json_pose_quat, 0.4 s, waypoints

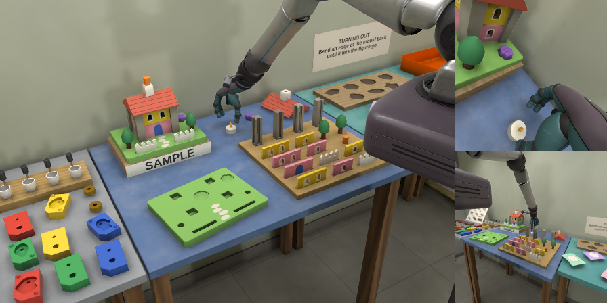R 754 -72 42, 0 0 -100, 100 8 0, 56, tips 15 11 124, 24 82 125, 6 82 125, -10 40 66, -21 39 59. Base. Camera -181 748 671, 64 -56 -52, -67 -74 -4
{"arm": {"position": [0.754, -0.072, 0.042], "rotation": [0.000, 0.678, 0.735, -0.002], "gripper": 0.056, "thumb": [0.015, 0.011, 0.124], "index": [0.024, 0.082, 0.125], "middle": [0.006, 0.082, 0.125], "ring": [-0.010, 0.040, 0.066], "little": [-0.021, 0.039, 0.059]}, "base": [0.000, 0.000, 0.000]}

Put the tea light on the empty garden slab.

{"arm": {"position": [0.752, -0.076, 0.002], "rotation": [0.001, 0.675, 0.738, -0.001], "ring": [-0.010, 0.040, 0.067]}}
